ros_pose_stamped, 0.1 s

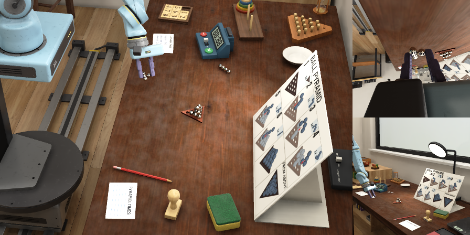R 482 -68 55, 22 -45 -87, 92 39 3, 27. Base. Camera 756 -1599 1179, -8 76 -64, 99 12 2
pose: {position: {x: 0.4823, y: -0.0680, z: 0.0548}, orientation: {x: 0.536, y: 0.804, z: -0.131, w: 0.223}}
gripper: {position: 0.0271}
base: {forward: 0.0000, left: 0.0000, turn_left: 0.000}

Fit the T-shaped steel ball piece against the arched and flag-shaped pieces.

pose: {position: {x: 0.4949, y: -0.0776, z: 0.0550}, orientation: {x: 0.608, y: 0.756, z: -0.089, w: 0.227}}
gripper: {position: 0.0014}
base: {forward: -0.0001, left: 0.0000, turn_left: 0.000}
